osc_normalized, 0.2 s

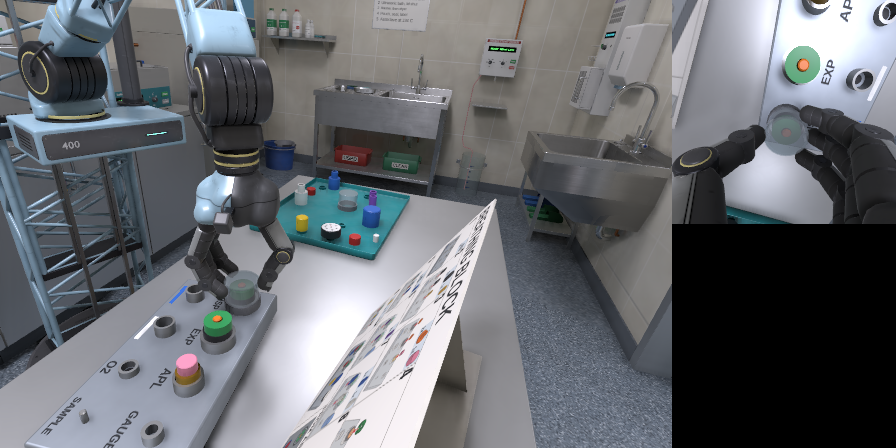R 772 -42 99, 0 0 -100, -79 -61 0, 49, tips 0 -34 175, 30 27 176, 0 38 178, -30 26 176. Base. Camera 1180 -348 439, -54 72 -43, 78 63 6

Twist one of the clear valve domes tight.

[0.000, 0.000, 0.000, 0.002, -0.001, -0.439, 0.55, 0.000, 0.000, 0.000, 0.000, 0.000, 0.000, 0.000, 0.000, 0.000, 0.000, 0.000, 0.000, 0.000, 0.000, 0.000]
